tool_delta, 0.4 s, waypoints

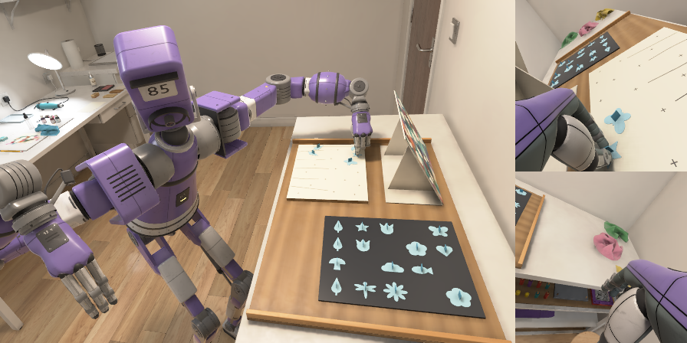R -359 471 399, 0 100 0, 75 0 -67, 96, tips 15 -12 123, 21 106 124, 4 106 125, -13 107 122. L 281 669 1072, -2 100 -7, 6 7 100, 0, tips 14 -38 124, 17 -54 125, 6 -44 66, -10 -42 59. Camera 1587, -7 55 83, 99 13 0

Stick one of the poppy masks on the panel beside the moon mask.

R500500500 L500499489500500500507t500507500i499493500m500500505r500501505
